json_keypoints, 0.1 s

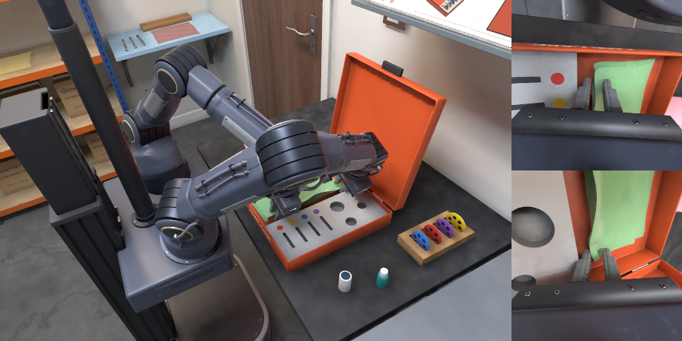R 491 -197 27, 8 47 -88, -3 88 47, 18. L 285 -195 27, -8 27 -96, 2 96 27, 18. Base. Camera 28 -776 725, 26 71 -65, 90 -43 -10
{"right": {"points": [481.1, -253.2, 132.8, 491.5, -213.5, 18.4, 490.3, -179.7, 36.4]}, "left": {"points": [295.6, -227.7, 141.7, 285.8, -176.6, 31.9, 285.0, -213.3, 21.5]}, "base": [0.0, 0.0, 0.000]}

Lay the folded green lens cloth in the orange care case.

{"right": {"points": [481.2, -253.4, 132.3, 491.7, -213.6, 18.0, 490.4, -179.8, 36.1]}, "left": {"points": [295.4, -227.8, 142.0, 285.7, -176.6, 32.3, 285.0, -213.4, 21.8]}, "base": [0.1, 0.1, 0.000]}
